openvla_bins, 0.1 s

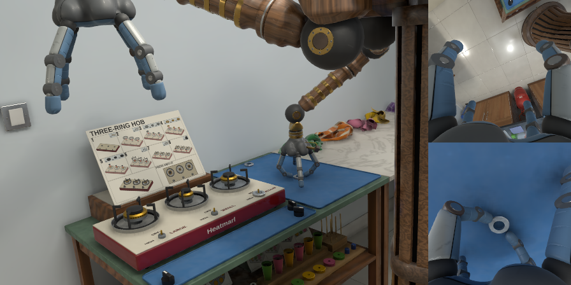R 368 150 1873, 10 96 25, -99 7 12, 47, tips 0 -33 164, 146 0 158, 0 33 163, -146 0 158. L -182 -87 721, 10 96 25, 51 -26 82, 195, tips 0 110 179, 110 0 179, 0 -110 179, -110 0 179. Base. Camera 661, -10 -96 -25

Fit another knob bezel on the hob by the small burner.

128 129 128 128 128 128 54 128 128 128 128 128 128 128 127 128 128 128 128 128 128 128 128 128 128 255 128 128 128 128 128 128 128 128 128 128 128 128 128 128 128
